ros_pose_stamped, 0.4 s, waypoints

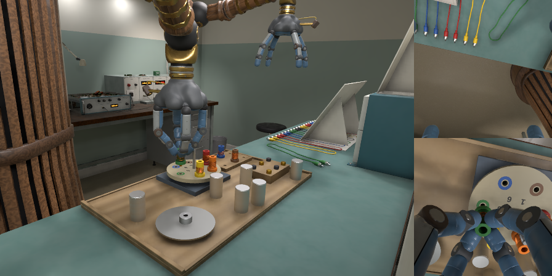R 443 -162 112, 0 0 -100, 94 34 0, 13, tips 0 -17 178, 17 0 178, 0 15 179, -15 -1 179. L 777 326 338, 0 0 -100, 37 -93 0, 195, tips 0 110 179, 110 0 179, 0 -110 179, -110 0 179. Camera 548 -838 330, -5 96 -26, 100 6 3
right_pose: {position: {x: 0.4430, y: -0.1621, z: 0.1124}, orientation: {x: -0.574, y: -0.819, z: 0.002, w: 0.001}}
right_gripper: {position: 0.0126}
right_thumb: {thumb_x: 0.0000, thumb_y: -0.0167, thumb_z: 0.1783}
right_index: {index_x: 0.0167, index_y: -0.0002, index_z: 0.1782}
right_middle: {middle_x: 0.0000, middle_y: 0.0155, middle_z: 0.1786}
right_ring: {ring_x: -0.0155, ring_y: -0.0006, ring_z: 0.1786}
left_pose: {position: {x: 0.7772, y: 0.3263, z: 0.3379}, orientation: {x: -0.982, y: -0.189, z: 0.001, w: 0.000}}
left_gripper: {position: 0.1954}
left_thumb: {thumb_x: 0.0000, thumb_y: 0.1097, thumb_z: 0.1788}
left_index: {index_x: 0.1098, index_y: 0.0000, index_z: 0.1788}
left_middle: {middle_x: 0.0000, middle_y: -0.1098, middle_z: 0.1788}
left_ring: {ring_x: -0.1098, ring_y: 0.0000, ring_z: 0.1788}

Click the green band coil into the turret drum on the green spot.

right_pose: {position: {x: 0.4435, y: -0.1630, z: 0.0854}, orientation: {x: -0.574, y: -0.819, z: 0.002, w: 0.001}}
right_gripper: {position: 0.0005}
right_thumb: {thumb_x: 0.0000, thumb_y: -0.0025, thumb_z: 0.1703}
right_index: {index_x: -0.0035, index_y: -0.0018, index_z: 0.1662}
right_middle: {middle_x: 0.0014, middle_y: -0.0055, middle_z: 0.1656}
right_ring: {ring_x: 0.0063, ring_y: 0.0011, ring_z: 0.1648}
left_pose: {position: {x: 0.7771, y: 0.3262, z: 0.3380}, orientation: {x: -0.982, y: -0.189, z: 0.001, w: 0.000}}
